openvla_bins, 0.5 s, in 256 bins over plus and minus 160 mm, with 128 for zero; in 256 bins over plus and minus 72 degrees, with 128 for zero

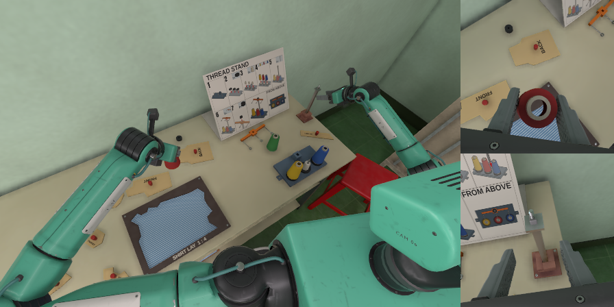R 445 -277 1070, -44 -19 88, 84 -42 33, 55. L -195 -7 726, 10 4 99, 96 25 -10, 43. Base. Camera 913, 5 -55 -83

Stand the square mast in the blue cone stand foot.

129 128 128 128 128 128 127 229 103 144 128 133 136 82 128 128 128
